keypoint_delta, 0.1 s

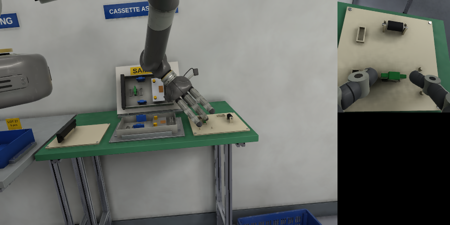R 104 300 881, 61 78 -13, 1 -17 -98, 49, tips 0 -37 176, 30 125 157, 0 35 178, -30 119 162. Base. Camera 338, -3 31 95, 100 8 0

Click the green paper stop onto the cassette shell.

R501502499499501506499499497t500500500i500500500m500500500r500506494 B500500500
